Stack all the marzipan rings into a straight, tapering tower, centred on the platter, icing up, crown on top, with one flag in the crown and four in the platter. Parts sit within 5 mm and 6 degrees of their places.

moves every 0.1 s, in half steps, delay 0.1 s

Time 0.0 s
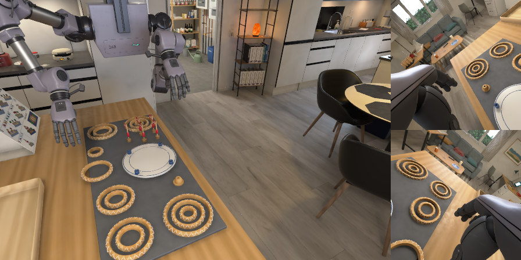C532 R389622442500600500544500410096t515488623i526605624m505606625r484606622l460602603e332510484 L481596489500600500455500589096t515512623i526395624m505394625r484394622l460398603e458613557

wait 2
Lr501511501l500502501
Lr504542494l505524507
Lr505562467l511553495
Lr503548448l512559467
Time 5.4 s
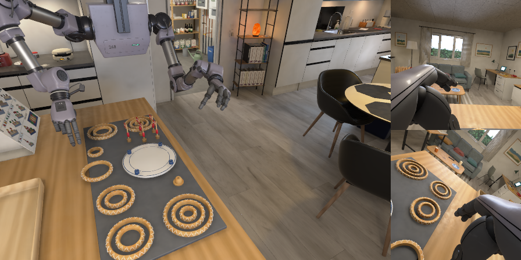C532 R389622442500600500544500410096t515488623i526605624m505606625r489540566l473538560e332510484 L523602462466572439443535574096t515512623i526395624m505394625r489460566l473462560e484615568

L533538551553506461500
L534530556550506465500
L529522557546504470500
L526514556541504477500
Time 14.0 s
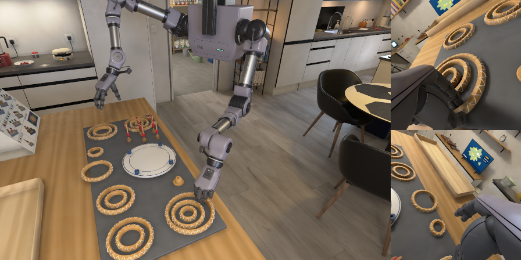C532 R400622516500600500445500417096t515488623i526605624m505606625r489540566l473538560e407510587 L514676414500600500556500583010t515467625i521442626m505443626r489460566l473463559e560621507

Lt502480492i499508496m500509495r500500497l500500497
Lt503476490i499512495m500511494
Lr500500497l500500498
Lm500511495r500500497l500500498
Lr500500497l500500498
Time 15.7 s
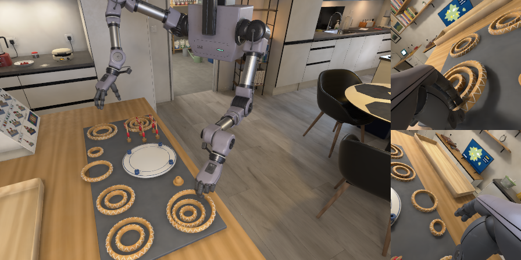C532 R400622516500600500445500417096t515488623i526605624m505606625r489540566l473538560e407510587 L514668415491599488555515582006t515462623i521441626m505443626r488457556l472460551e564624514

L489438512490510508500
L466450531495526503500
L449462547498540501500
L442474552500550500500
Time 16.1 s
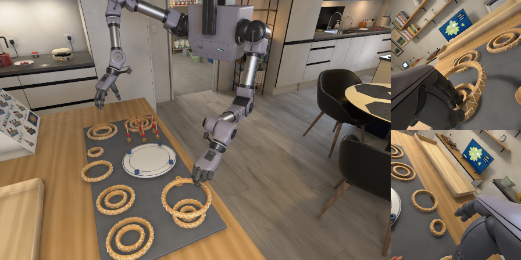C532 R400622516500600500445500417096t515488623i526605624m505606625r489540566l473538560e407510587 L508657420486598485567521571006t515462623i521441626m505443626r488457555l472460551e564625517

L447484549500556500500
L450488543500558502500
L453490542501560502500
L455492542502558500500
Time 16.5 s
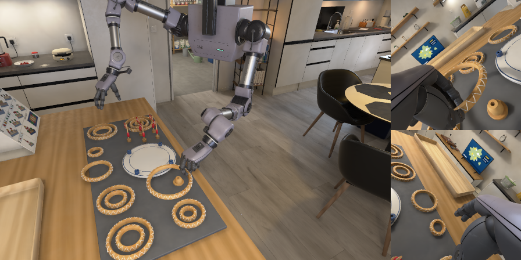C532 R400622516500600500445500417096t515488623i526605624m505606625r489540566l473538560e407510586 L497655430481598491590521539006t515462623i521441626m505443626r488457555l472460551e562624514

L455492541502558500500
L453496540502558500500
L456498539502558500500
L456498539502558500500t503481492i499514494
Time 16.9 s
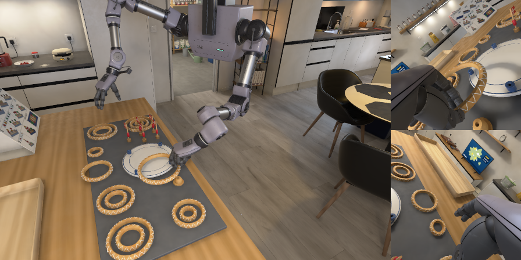C532 R400622516500600500445500417096t515488623i526605624m505606625r489540566l473538560e407510586 L487654439480598500598520499006t515462623i521441626m505443626r488457555l472460551e556620507

L453500540501556502500
L451502542501556502500
L450506543500556500500
L448510545500556500500
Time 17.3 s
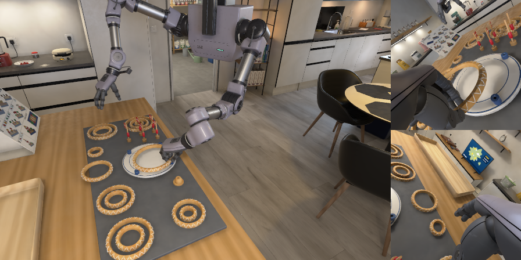C532 R400622516500600500445500417096t515488623i526605624m505606625r489540566l473538560e407510586 L477655448481598508589521460005t515462623i521442626m505443626r488457555l472460551e545613502

L447514547500552500500
L450516545500546500500
L460514536500532500500
L482506516502514500500
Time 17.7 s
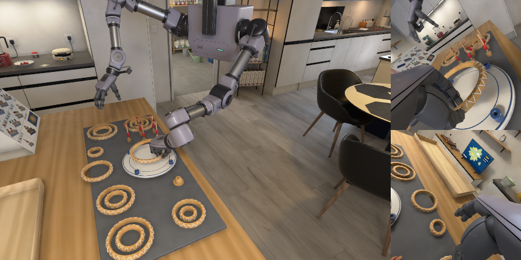C532 R399622516500600500445500417096t515488623i526605624m505606625r489540566l473538560e407510586 L467658458485598514571521433005t515462623i521442626m505443626r488457555l472460551e533603498

L497502503
L500498498500500500500
hold
hold
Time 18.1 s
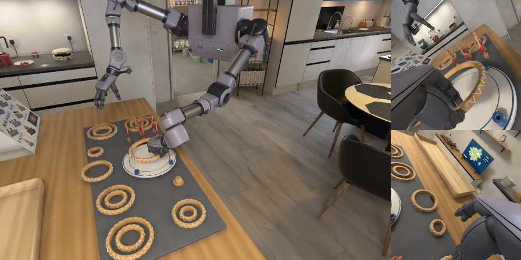C532 R400622516500600500445500417096t515488623i526605624m505606625r489540566l473538560e407510587 L467658458485598514570521432005t515462623i521441626m505443626r488457555l472460551e532602497

L502514500
L502528500501500502500t502482493m500513493
L502536500
L500534500501500502500
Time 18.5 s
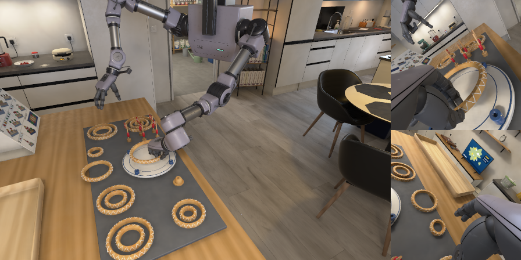C532 R400622516500600500445500417096t515488623i526605624m505606625r489540566l473538560e407510587 L467663458484598515570521432005t515463623i521442626m505443626r488457555l472460551e532601496

L500536500
L500534500
L500530498
L500522498
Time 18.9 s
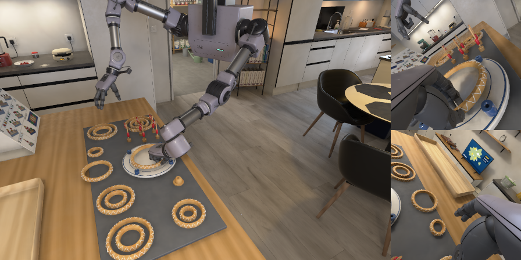C532 R400622516500600500445500417096t515488623i526605624m505606625r489540566l473538560e407510587 L467670458484597515570522432005t515463623i521442626m505443626r488457555l472460551e531597492

L500512498
hold
hold
R500500502t500502501i500499501m500498500 Lt501486495i499511496m500510495
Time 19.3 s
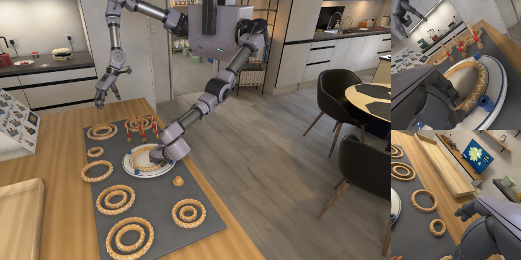C532 R400622516500600500445500417096t515488623i526605624m505606625r489540566l473538560e407510587 L467671458484598515570522432005t515462623i521442626m505443626r488457555l472460551e530595491

R500500502500498500500t500505501i500495501m500495500 Lt500495499i500504499m500503499
R501500506500496500500t500508501i499492501m500492500 Lt500501500i500499500m500499500
R500500508500494500500t500509501i499492500m500490500
R502502511500492500500t500510500i500495498m500490500 Lt500501500
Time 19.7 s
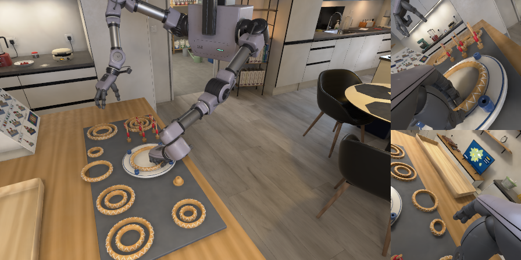C532 R400622517500600500447500415085t515496624i525595627m505598625r489540566l473538560e406510589 L467671458484598515570522432009t515464623i522439626m505441626r488457555l472460551e530595491

R501502513500492500500t500510500i500497498m500489500 Lt500501500i500500499m500500499
R500502516500490500500t500510500i500496499m500489500 Lt500504500i500498499m500498499
R500502518500488500500t500511500i499493500m500489500 Lt500508500i501494499m500492499r500501503l500501502
R502502519500488500500t500511500i499490500m500490500 Lt500510501m500493500r500501505l501502505
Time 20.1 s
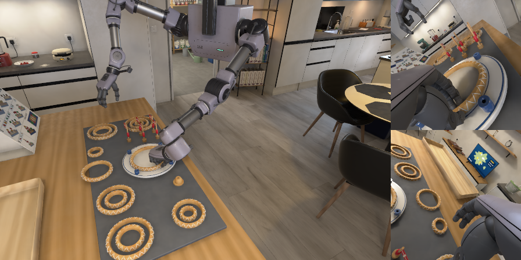C532 R400622520500600500453500411061t515509625i524588625m505583625r489540566l473538560e404513595 L467671458484597515570522432014t515466623i522437625m505438625r488458556l472460551e530595491

R501500521500486500500t500510500i499490500m500490500 L500498500t500511501i500497500m500497500r500501505l501502506
R501502523500486500500t500510500i499490500m500489500 L500492500t500510502i500500501r500501506l500501505
R500502525500486500500t500509500i499490500m500489500 L501482502t500508502r500501505l500500503
R502502525500484498500t500509500i499489500m500495500 L500466502t500502501r500501504l500500502
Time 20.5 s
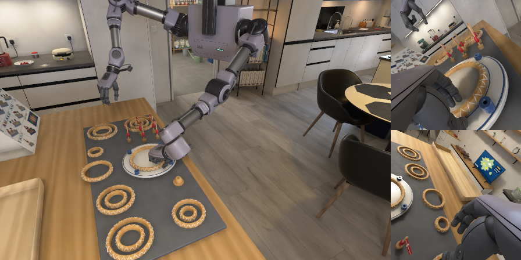C532 R400623525500600500462500407035t515522625i523575625m505570625r489540566l473538560e403516604 L467669458484597515570522432028t515477625i522434626m505434625r489459564l473462558e531597493

R502502525500482500500t500503500i499489500m500495500 L506454499500498500500t500496500
R500502525500484500500t500504500i500495500m500496500 L536452486500490500500t500494500
R500504525500484500500t500501500m500499500 L574456475499478498500
R502504525500484500500t500509498i500496499m500496499r500500499l500500499 L605460468497466495500
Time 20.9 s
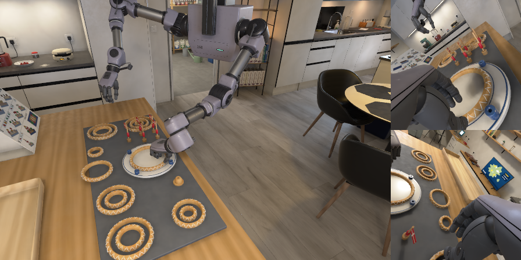C532 R400623530500600500474500403023t515527625i522566626m505565625r489540566l473538560e402522615 L474660455483598513575521438023t515473625i522434626m505434625r489460566l473462559e539608499

R502502525500484500500t500501500i500498500m500499500r500499500l500499500 L611462465498458493500
R500502525500484500500t500503499i500498499m500498499r500499500 L616464462498450493500
R501502523500484500500t500498500i500501500m500501500r500500501 L617466461498446491500
R501502523502484500500t500499500 L617468461498444489500
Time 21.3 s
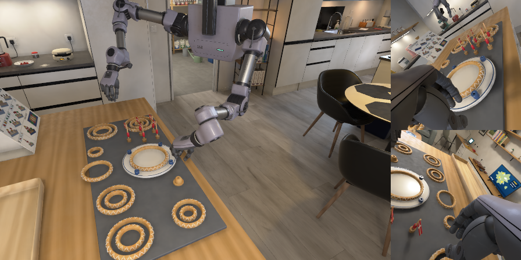C532 R400624535500600500485500401017t515531624i522563625m505563625r489539566l473537560e403527625 L498652447485599505593516466023t515472625i522434626m505434625r489460566l473462559e562620505

R501502521502486500500l500501500 L612468462498442489500
R499502520500486502500 L612468462498440489500
R500502518500488502500 L612470462500442490500
R500502516500488500500 L615470458500444490500
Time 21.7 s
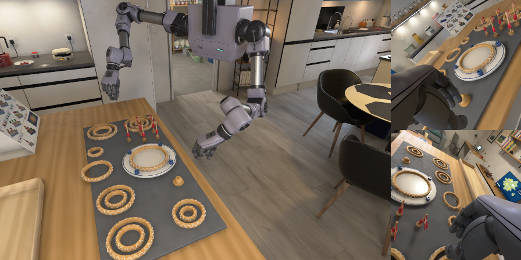C532 R400624539500600499495499400019t515530624i522564625m505564625r489540567l473538560e405532633 L521645439492600500599508507023t515472625i522434626m505434625r489460566l473462559e587622506

R501502515502490500500 L615470458502446492500
R501500513502492500500 L613470460502450492500
R502500511502492500500 L610470461502454492500
L593474465501464494500
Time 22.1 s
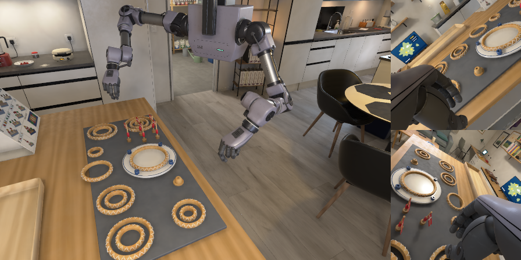C532 R401624542500600500501500400019t515530624i522564625m505564625r489540567l473538560e406536637 L546639431498600499591502542023t515472625i522434626m505434625r489460566l473462559e614612503

R499500504 L572480474503476497500
R500500502500498500500 L541490485502488499500
hold
hold
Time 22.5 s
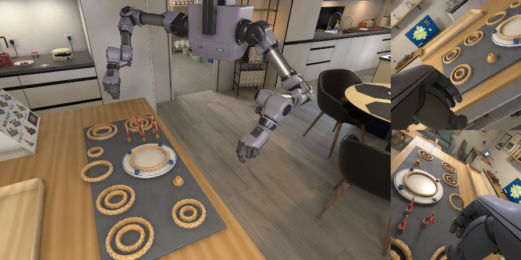C532 R401624542500600500503500400019t515530624i522564625m505564625r489540567l473538560e406537638 L556636427500600500585500552023t515472625i522434626m505434625r489460566l473462559e627602501

hold
hold
R495502503501500502500
R484504508502500507500
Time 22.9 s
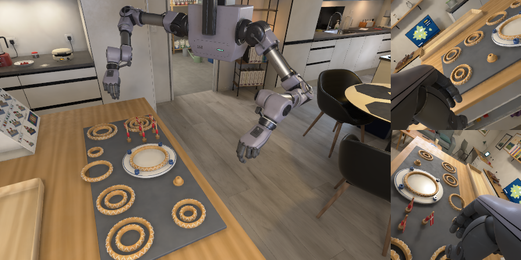C532 R400624543500600500503500400019t515530624i522564625m505564625r489540567l473538560e406537638 L555636427500600500585500552023t515472625i522434626m505434625r489460566l473462559e626603501

R471508518504498509500
R456514526507496514500
R446520536510494517500
R442526545516492520500
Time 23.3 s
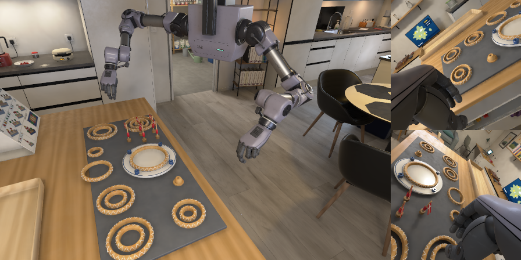C532 R392627548490599505505505400019t515530624i522564625m505564625r489540567l473538560e408543642 L555636427500600500585500552023t515472625i522434626m505434625r489460566l473462559e626603501

R441532556518488519500
R447538563521484515500e520572528
R459546566522478510500e523578522
R471552567524472504500e525582516
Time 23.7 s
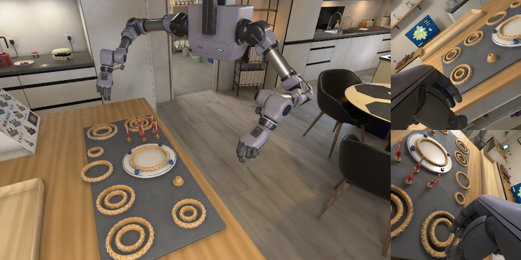C532 R380635561479596517515520403019t515530624i522564625m505564625r489540567l473538560e412557648 L555636427500600500585500552023t515472625i522434626m505434625r489460566l473462559e626602501

R491558562523466497500e529590509
R508560553519458490500
R524560539512452484500
R537558527507448479500
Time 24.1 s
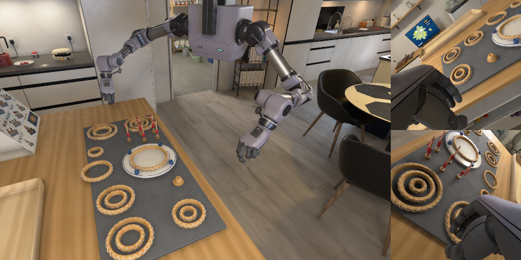C532 R381648572479595523544530415019t515530624i522564625m505564625r489540567l473538560e418575648 L555636427500600500585500552023t515472625i522434626m505434625r489460566l473462559e626603501

R548554514501448478500
R553546503496448476500
R553540492490450475500
R553532486485452476500
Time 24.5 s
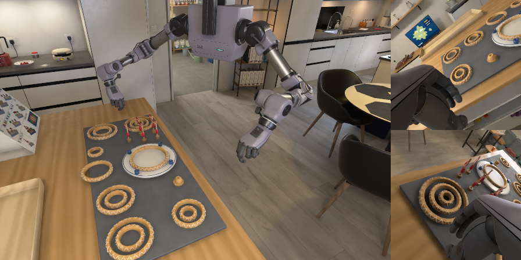C532 R392658573488598513576517437019t515530624i522564625m505564625r489540567l473538560e424591642 L555636427500600500585500552023t515472625i522434626m505434625r489460566l473462559e626603501

R545524484484460480500
R539518485485468484500
R528512488490478489500
R516506492494486492500
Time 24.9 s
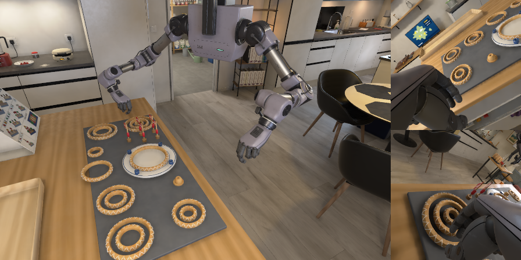C532 R401662569498600501590502457019t515530624i522564625m505564625r489540567l473538560e428599637 L555636427500600500585500552023t515472625i522434626m505434625r489460566l473462559e626603501

hold
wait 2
R500500500
R500502500
R500520500
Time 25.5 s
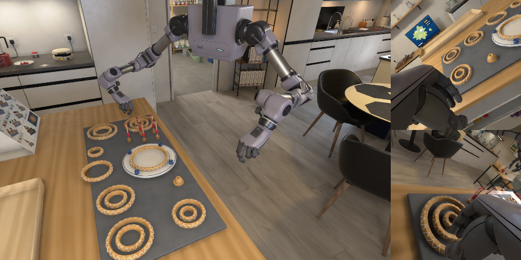C532 R402662569500600500591500459019t515530624i522564625m505564625r489540567l473538560e428600636 L555636427500600500585500552023t515472625i522434626m505434625r489460566l473462559e626603501

R500540500
R500554498
R500554498500500502500
R496542501
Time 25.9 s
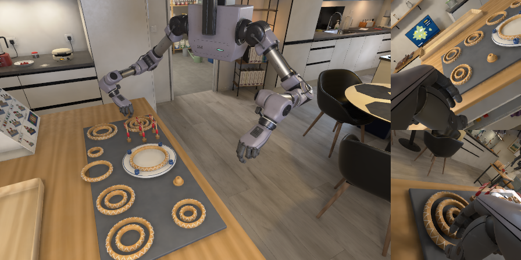C532 R401671569500600500591500459019t515530624i522564625m505564625r489540567l473538560e433607631 L555636427500600500585500552023t515472625i522434626m505434625r489460566l473462559e626603501

R493524504
R491512504
R493506502
hold
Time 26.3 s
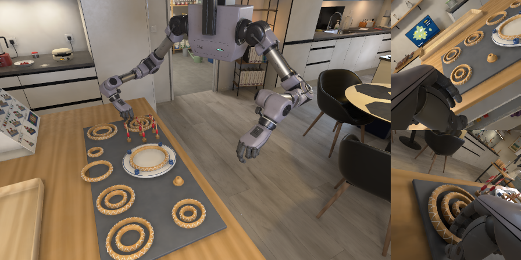C532 R400675569500600500591500459019t515530624i522564625m505564625r489540567l473538560e433608629 L555636427500600500585500552023t515472625i522434626m505434625r489460566l473462559e626603501

hold
Rm500500501
Ri500501500
Rt500505499i500498499m500498499r500500499l500500499
Rt501512497i500495499m500495498r500500497l500500497
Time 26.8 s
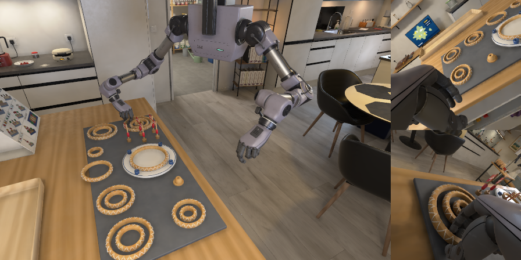C532 R400676569500600500591500459018t515531624i522564625m505563625r489540566l473538560e433608629 L555636427500600500585500552023t515472625i522434626m505434625r489460566l473462559e626603501

Rt502519494i499491498m500491496
Rt502519493i499491497m500491496r500500497l500500498
R500500500i499491497m500490496r500500497l500500498
Rr500500497l500500498
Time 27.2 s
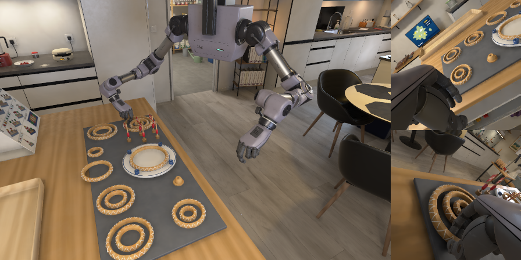C532 R400676569500600500591500459007t515538622i522560624m505561624r489540562l473538556e433608629 L555636427500600500585500552023t515472625i522434626m505434625r489460566l473462559e626603501

Rm500490496r500500497l500500498
Rt502517494m500490496r500500497l500500498
Ri499491498r500501497l500501498
hold
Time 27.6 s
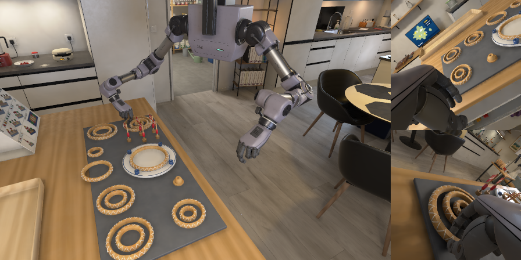C532 R400676569500600500591500459007t515538623i522560624m505560624r489540558l473538554e433608629 L555636427500600500585500552023t515472625i522434626m505434625r489460566l473462559e626603501

R500494502498500493500t502518493i499490497m500489495r500501498l500501498
R498486501495500486500
R496470501492500484500
R496458501492500482500i499489496m500489495r500502499l500501499
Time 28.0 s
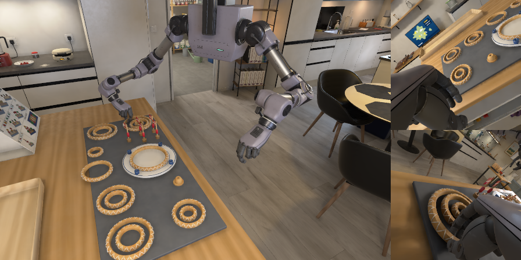C532 R400673569507600497591492459006t515538623i522560625m505560624r488541556l472539552e431606629 L555636427500600500585500552023t515472625i522434626m505434625r489460566l473462559e626603501

R498448501494500484500
R493442502495500486500
R469440511496500491500
R442440519
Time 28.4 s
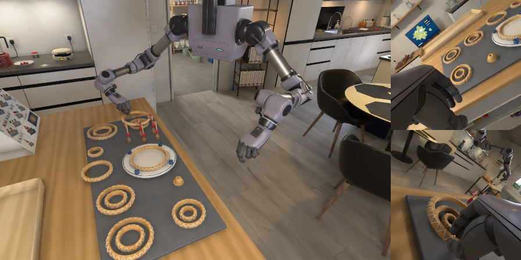C532 R398661570516598493590482460006t515539623i522559625m505560625r488543556l472540551e425599631 L556636427500600500585500552023t515472625i522434626m505434625r489460566l473462559e626603501

R445422513498504500500
R473400500500508500500
R513408464500512500500
R545432425500516500500
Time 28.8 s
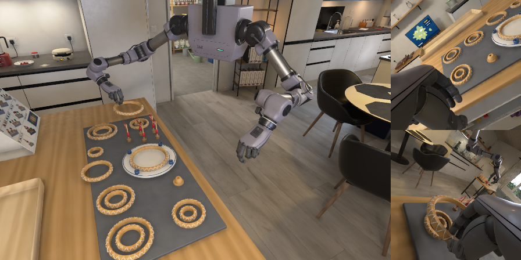C532 R391643570515598492588483455006t515539623i522559625m505560625r488543556l472540551e418587636 L555636427500600500585500552023t515472625i522434626m505434625r489460566l473462559e626603501

R565460401499518498500
R569476393499518498500
R570488391499518498500
R570494389498520500500
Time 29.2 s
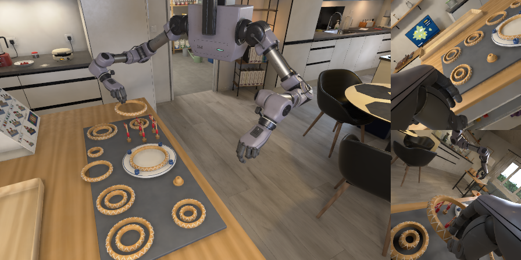C532 R405637548515598490581482445006t515539623i522559625m505560625r488543556l472540551e421595630 L555636427500600500585500552023t515472625i522434626m505434625r489460566l473462559e626603501

R570500389498520500500
R570504389498520500500
R568512389500520500500
R566520390500520500500
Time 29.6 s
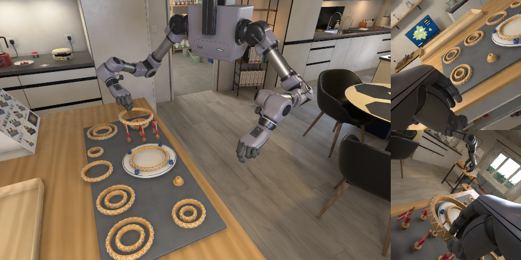C532 R420638525513598488572482433006t515539623i522559625m505560625r488543556l472540551e435614610 L555636427500600500585500552023t515472625i522434626m505434625r489460566l473462559e626603501

R563530394498520500500
R562538396498518501500
R560550399500516502500
R554556406500514502500
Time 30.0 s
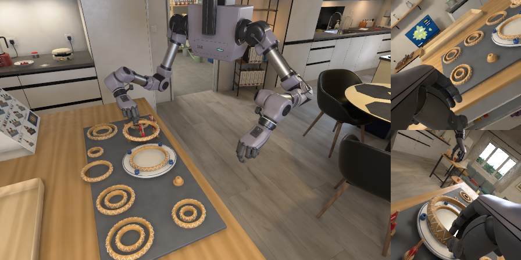C532 R432646503512598486563482424006t515539623i522559625m505560625r488543556l472540551e457624586 L556636427500600500585500552023t515472625i522434626m505434625r489460566l473462559e626603501

R544556420500512502500
R531548442500508502500
R516530469
R507512487498502500500
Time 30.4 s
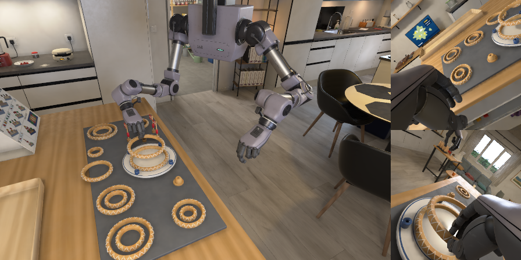C532 R440656490510598486558483421006t515539623i522559625m505560625r488543556l472540551e469624575 L555636427500600500585500552023t515472625i522434626m505434625r489460566l473462559e626603501

hold
hold
hold
hold
R501518502499500498500
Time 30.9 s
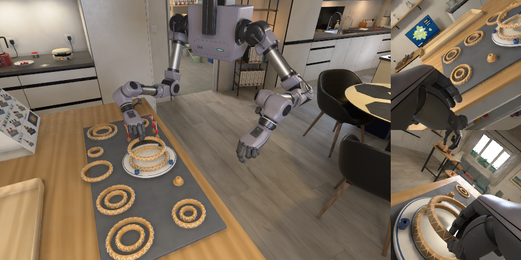C532 R440656490511598485558482420006t515539623i522559625m505560625r488543556l472540551e469624575 L555636427500600500585500552023t515472625i522434626m505434625r489460566l473462559e626603501

R503534503497500495500
R503546505498500493500
R501544502498500493500
R502540500499500496500
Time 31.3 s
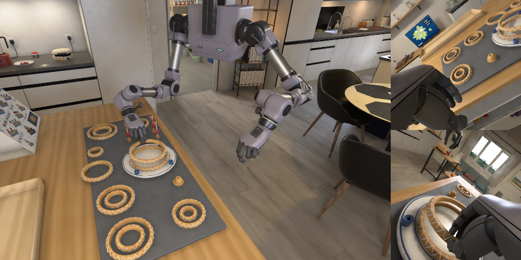C532 R440663490514598484557479421006t515539623i522559625m505560625r488543556l472540551e468624577 L555636427500600500585500552023t515472625i522434626m505434625r489460566l473462559e626603501

R502530500
R500516500
R500506500
hold
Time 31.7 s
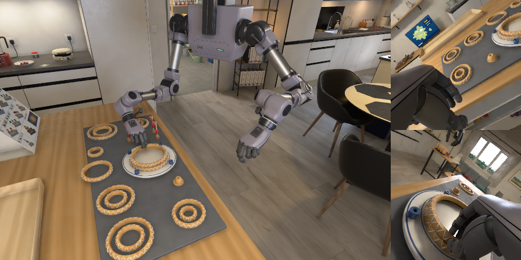C532 R441668490515598484557478421006t515538623i522559625m505559625r488543556l472540551e468624577 L555636427500600500585500552023t515472625i522434626m505434625r489460566l473462559e626603501

hold
Rt501509497i500494498m500495498
Rt500501500i500499500m500499500
Rt500499500i500501500m500501500
hold
Rt500500499i500501499m500501499
Rt500499500i500501500
Rt500497500i500504500m500503500
Rt500496500i500503500
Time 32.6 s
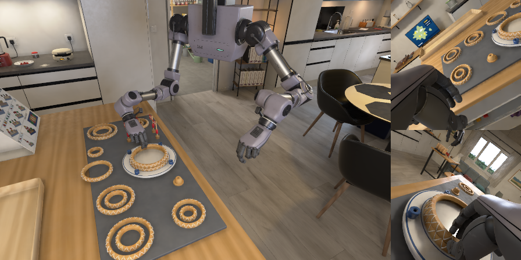C532 R441668490515597484557478421011t516536623i522562625m505562624r488543556l472540551e468624577 L555636427500600500585500552023t515472625i522434626m505434625r489460566l473462559e626603501

Rr500499501l500500501
Rt500497501m500501500r500498505l500499504
R500494500t500497501r500497506l501498505
R500486500t500497501i500501500r500498506l501498506
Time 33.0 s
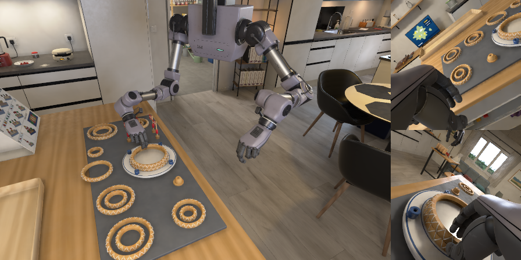C532 R441668490515597484557478421018t515531623i522565625m505564625r488541559l473539554e468624577 L555636427500600500585500552023t515472625i522434626m505434625r489460566l473462559e626603501

R500472500m500501501r500499505
R500460500r500500504l500500503
R479456509502502500500
R444466526502508500500l500500501
